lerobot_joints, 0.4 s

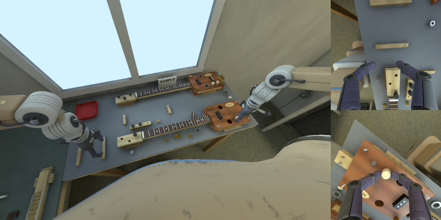R joints 84 75 -116 100 -60 -12 -12, 282 -516 69, 1 -9 -100, -58 81 -8, 21, tips 0 -19 146, 0 19 146. L joints 88 37 -114 120 -68 -13 -9, 296 249 102, 0 0 -100, 100 0 0, 47, tips 0 32 146, 0 -32 146. Torso joints 650. Base. Head -14 57. Camera 83 -19 646, 52 -13 -84, -25 -97 0
{"right_j1.pos": 83.9, "right_j2.pos": 74.7, "right_j3.pos": -115.9, "right_j4.pos": 99.8, "right_j5.pos": -60.2, "right_j6.pos": -11.7, "right_j7.pos": -11.9, "right_grip.pos": 16, "right_thumb_x.pos": 0.0, "right_thumb_y.pos": -18.8, "right_thumb_z.pos": 145.8, "right_index_x.pos": 0.0, "right_index_y.pos": 18.5, "right_index_z.pos": 146.1, "left_j1.pos": 88.5, "left_j2.pos": 36.7, "left_j3.pos": -114.4, "left_j4.pos": 119.7, "left_j5.pos": -68.0, "left_j6.pos": -13.5, "left_j7.pos": -9.5, "left_grip.pos": 37, "left_thumb_x.pos": 0.0, "left_thumb_y.pos": 32.1, "left_thumb_z.pos": 145.7, "left_index_x.pos": 0.0, "left_index_y.pos": -31.5, "left_index_z.pos": 146.5, "t1.pos": 650.4, "forward.pos": 0.0, "left.pos": 0.0, "turn_left.pos": 0.0, "pan.pos": -14.3, "tilt.pos": 57.3}

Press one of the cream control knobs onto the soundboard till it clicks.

{"right_j1.pos": 85.0, "right_j2.pos": 76.2, "right_j3.pos": -115.2, "right_j4.pos": 99.3, "right_j5.pos": -60.9, "right_j6.pos": -8.8, "right_j7.pos": -13.8, "right_grip.pos": 20, "right_thumb_x.pos": 0.0, "right_thumb_y.pos": -20.6, "right_thumb_z.pos": 145.7, "right_index_x.pos": 0.0, "right_index_y.pos": 20.4, "right_index_z.pos": 146.1, "left_j1.pos": 88.5, "left_j2.pos": 36.8, "left_j3.pos": -114.4, "left_j4.pos": 119.8, "left_j5.pos": -68.0, "left_j6.pos": -13.5, "left_j7.pos": -9.4, "left_grip.pos": 38, "left_thumb_x.pos": 0.0, "left_thumb_y.pos": 32.5, "left_thumb_z.pos": 145.4, "left_index_x.pos": 0.0, "left_index_y.pos": -32.3, "left_index_z.pos": 146.4, "t1.pos": 650.5, "forward.pos": 0.0, "left.pos": -0.1, "turn_left.pos": 0.0, "pan.pos": -14.3, "tilt.pos": 57.3}
